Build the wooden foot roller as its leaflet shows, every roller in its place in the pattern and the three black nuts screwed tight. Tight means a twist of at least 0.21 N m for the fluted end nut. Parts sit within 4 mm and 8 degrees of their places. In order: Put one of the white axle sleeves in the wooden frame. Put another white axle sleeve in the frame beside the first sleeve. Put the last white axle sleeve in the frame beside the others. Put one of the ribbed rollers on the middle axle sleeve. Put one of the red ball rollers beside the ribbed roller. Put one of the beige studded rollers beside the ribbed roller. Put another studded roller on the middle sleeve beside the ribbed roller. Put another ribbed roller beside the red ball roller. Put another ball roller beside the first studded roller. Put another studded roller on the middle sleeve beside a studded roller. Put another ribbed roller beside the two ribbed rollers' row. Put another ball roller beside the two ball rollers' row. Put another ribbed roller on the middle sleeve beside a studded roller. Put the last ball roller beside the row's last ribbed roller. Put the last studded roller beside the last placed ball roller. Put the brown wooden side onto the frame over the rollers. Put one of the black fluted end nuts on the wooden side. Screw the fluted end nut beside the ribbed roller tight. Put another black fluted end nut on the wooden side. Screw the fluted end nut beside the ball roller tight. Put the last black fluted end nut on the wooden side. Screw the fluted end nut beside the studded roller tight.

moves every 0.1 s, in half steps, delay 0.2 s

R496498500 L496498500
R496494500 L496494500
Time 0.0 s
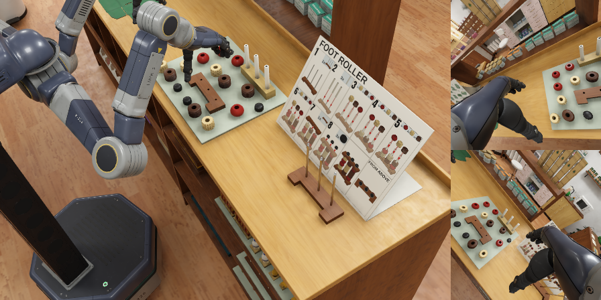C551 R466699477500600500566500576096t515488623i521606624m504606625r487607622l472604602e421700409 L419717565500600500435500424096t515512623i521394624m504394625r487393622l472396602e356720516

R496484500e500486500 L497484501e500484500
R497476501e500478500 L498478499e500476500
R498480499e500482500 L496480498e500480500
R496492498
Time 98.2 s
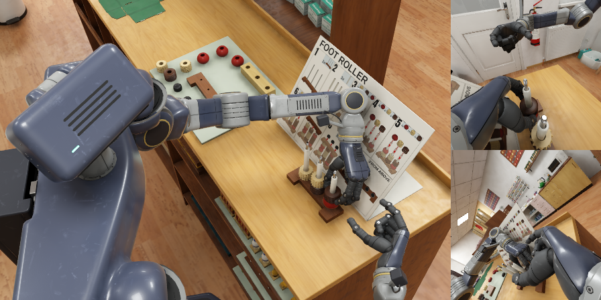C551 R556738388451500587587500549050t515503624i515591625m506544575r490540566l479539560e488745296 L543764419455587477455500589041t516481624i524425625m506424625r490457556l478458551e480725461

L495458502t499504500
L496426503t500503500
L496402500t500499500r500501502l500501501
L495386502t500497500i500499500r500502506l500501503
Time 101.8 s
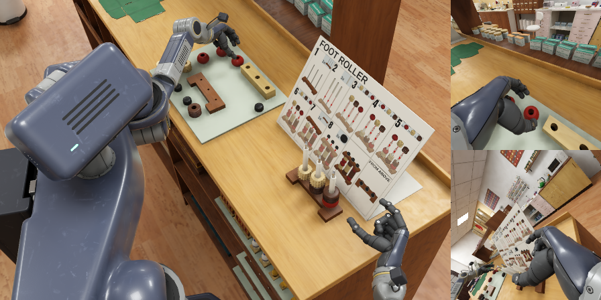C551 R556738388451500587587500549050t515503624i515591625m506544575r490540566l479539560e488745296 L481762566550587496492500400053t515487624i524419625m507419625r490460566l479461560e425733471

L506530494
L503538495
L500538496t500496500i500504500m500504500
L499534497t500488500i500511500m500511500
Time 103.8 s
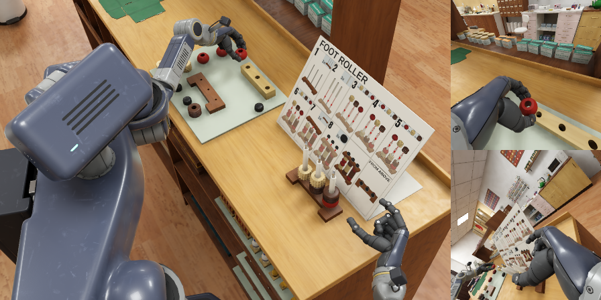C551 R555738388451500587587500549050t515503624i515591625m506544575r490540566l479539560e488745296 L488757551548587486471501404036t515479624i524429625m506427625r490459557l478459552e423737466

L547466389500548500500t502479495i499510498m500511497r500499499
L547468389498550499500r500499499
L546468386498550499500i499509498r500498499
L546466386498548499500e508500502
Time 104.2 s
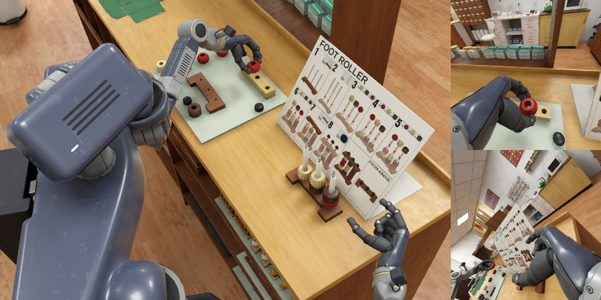C551 R556738388451501587587500549050t515503624i515591625m506544575r490540566l479539560e488745296 L500749524538587469436501423036t515479624i524429625m507428626r490458556l478458551e425740462

L548466387498548499500t501481495e510496507
L548466387500548500500e517494511
L548466387500548500500e522492514
L548466387498548499500e527488517
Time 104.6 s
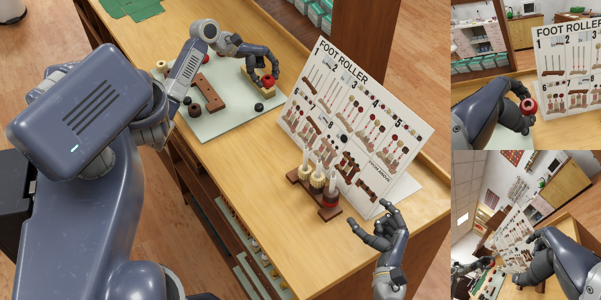C551 R556738388451501587587500549050t515503624i515591625m506544575r490540566l479539560e488745296 L508743503527587458416501446036t515479624i524429625m507428626r490457556l478458551e428741463

L548466387498548499500t502480495e529484522
L546466386500548500500e530478528
L546466386500546500500e539478528
L545466388498546499500e553476524
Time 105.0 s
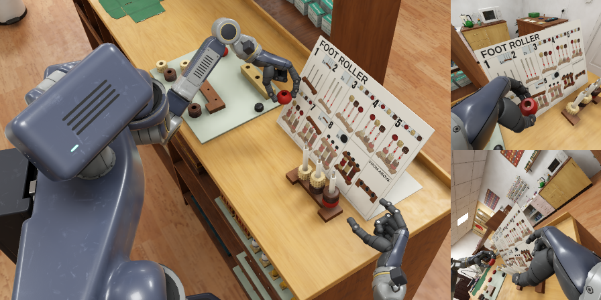C551 R556738388451500587587500549050t515503624i515591625m506544575r490540566l479539560e488745296 L520735475508587452401500484036t515479624i524429625m507428626r490457556l478458551e433737467

L542470398498542499500e555478521
L536478413500536500500
L524496440500524500500
L511510467498512499500
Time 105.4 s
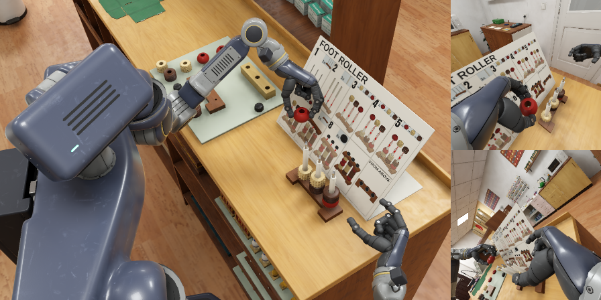C551 R556738388451500587587500549050t515503624i515591625m506544575r490540566l479539560e488745296 L528730455493587451401500514036t515479624i524429625m507428626r490457556l478458551e444732472

L500510487498504499500
hold
L498500499
hold
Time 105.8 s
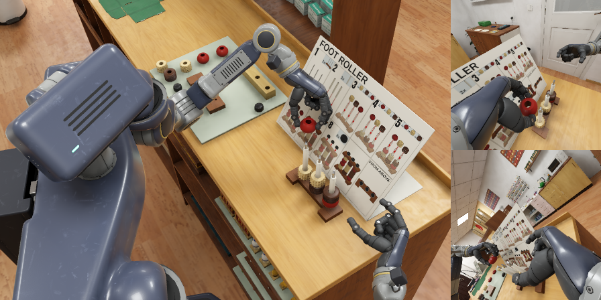C551 R556738388451501587587500549050t515503624i515591625m506544575r490540566l479539560e488745296 L529732452491587451401500517036t515479624i524429625m507428626r490457556l478458551e446733471

hold
hold
L494498481
L491500466
L490512460
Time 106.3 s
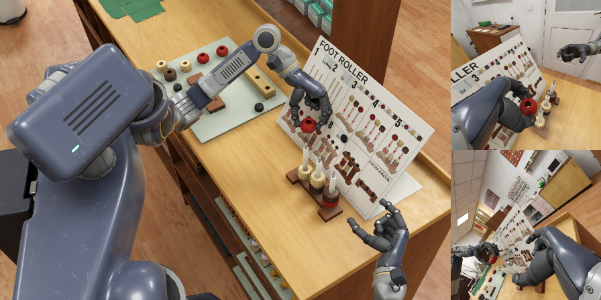C551 R556738388451500587587500549050t515503624i515591625m506544575r490540566l479539560e488745296 L529732451492587451401500517036t515479624i524429625m507428626r490457556l478458551e446734471

L491524466
L494534478
L498542492
L498542499
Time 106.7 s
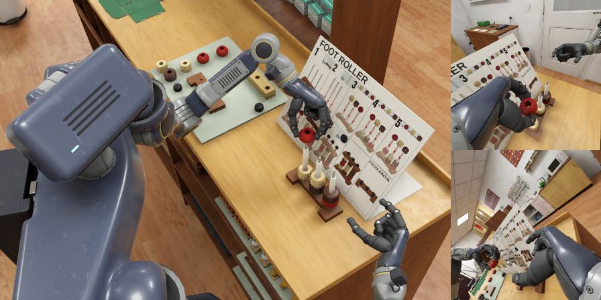C551 R556738388451500587587500549050t515503624i515591625m506544575r490540566l479539560e488745296 L528736444492587451401500517036t515479624i524429625m507428626r490457556l478458551e444738466

L497540501e486512483
L498550499e484514480
L498562499e485520474
L498568499
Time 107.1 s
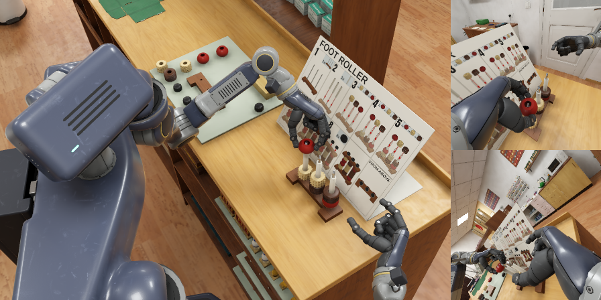C551 R556738388451501587587500549050t515503624i515591625m506544575r490540566l479539560e488745296 L528748444492587451401500517036t515479624i524429625m507428626r490457556l478458551e441742461

L498566499t501485497i499507498m500508497
L497554496t500495499i499502499m500503499
L498538499t500501500i500499500m500499500
L498520499t500502500i500498500m500498500
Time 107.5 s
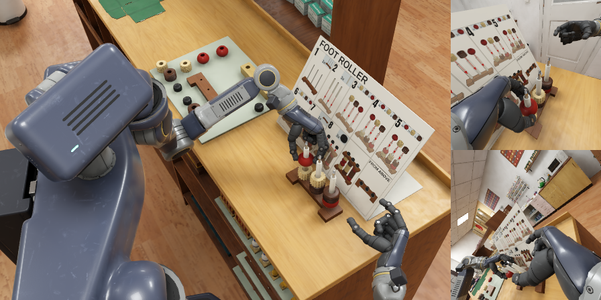C551 R556738388451500587587500549050t515503624i515591625m506544575r490540566l479539560e488745296 L528762444492587451401500517037t515480624i524429625m507427625r490457556l478458551e438747454

Lt500503500i500497500m500497500
Lt500502500
hold
Lt500499500i500499500m500499500r500501502l500500502
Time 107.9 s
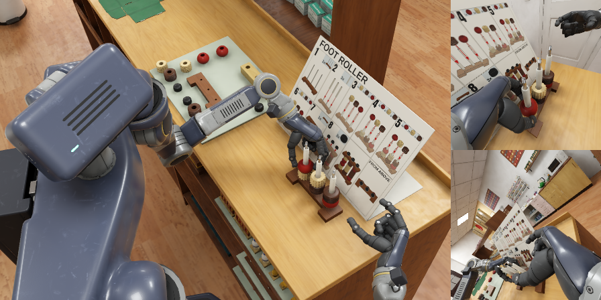C551 R556738388451500587587500549050t515503624i515591625m506544575r490540566l479539560e488745296 L528764444492587451401500517043t515483624i524425625m507424626r490457556l478458551e438747453

Lt500499500r500502506l501502505
L498494499r500502504l501503505
L498478499r500502506l501502505
L498456499r500501505l500500503
L496426498l500500502
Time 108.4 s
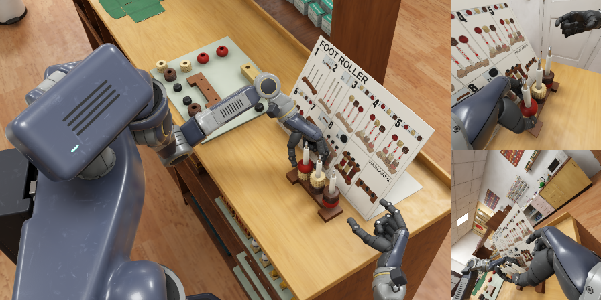C551 R556738388451500587587500549050t515503624i515591625m506544575r490540566l479539560e488745296 L528762444492587451401500517043t515482624i524425625m507424626r490459561l479461556e438747454

L497400501l500500502e520464552
L495384502r500500501e527452563
L489382508500498500500t500505500i499495500m500496499e527452560
L466420541500486500500i499494500m500495499e493474533
